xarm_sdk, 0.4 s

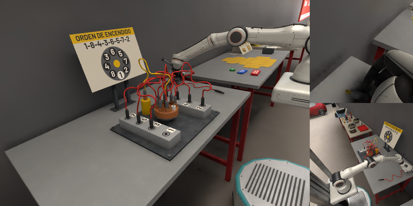R 949 -50 818, 41 10 -91, 22 -98 0, 14, tips 24 41 154, 25 92 156, 9 62 105, -14 57 94, -30 56 85. Base. Camera 69 1126 1328, 61 -67 -43, -76 -65 -7
arm.set_servo_cartesian([948.9, -50.5, 818.1, -179.7, -24.6, 12.5])
arm.set_gripper_position(90)
arm.move_thumb(23.9, 41.0, 154.2)
arm.move_index(24.8, 92.0, 156.2)
arm.move_middle(9.2, 61.6, 105.3)
arm.move_ring(-13.8, 57.3, 94.0)
arm.move_little(-30.4, 55.5, 85.0)
base.move(0.0, 0.0, 0.0)

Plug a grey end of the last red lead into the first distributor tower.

arm.set_servo_cartesian([948.6, -50.5, 815.4, -179.6, -24.6, 12.5])
arm.set_gripper_position(54)
arm.move_thumb(24.1, 45.3, 155.1)
arm.move_index(24.4, 88.2, 156.8)
arm.move_middle(9.2, 61.8, 104.8)
arm.move_ring(-13.9, 57.6, 93.5)
arm.move_little(-30.2, 55.6, 85.0)
base.move(0.1, 0.2, 0.0)
